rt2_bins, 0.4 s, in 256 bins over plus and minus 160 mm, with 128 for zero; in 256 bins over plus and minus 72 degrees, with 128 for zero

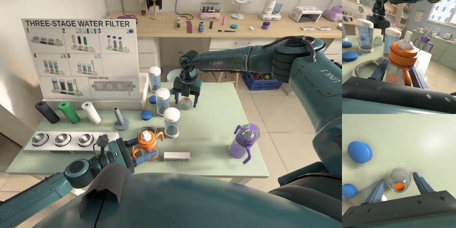R 547 -247 22, -1 0 -100, -57 -82 1, 74. L 363 -34 60, 20 -96 -17, -98 -21 2, 57. Base. Head -19 50. Camera 103 -25 522, 61 -21 -76, -32 -95 0

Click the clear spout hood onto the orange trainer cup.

0 128 128 127 128 128 128 176 128 128 128 128 128 128 145 128 128 128 128 128
